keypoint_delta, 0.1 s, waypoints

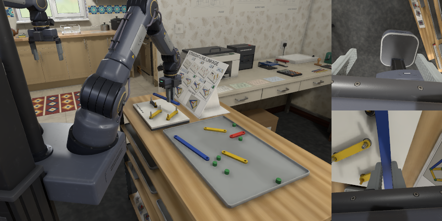R 16 441 1075, 0 100 0, 75 1 66, 15. L -534 209 1033, 0 100 0, 99 0 -14, 110. Base. Camera 536, -1 42 91, 100 2 0

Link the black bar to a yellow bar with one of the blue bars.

R489505518515500510490499492 L500500500 B500500500
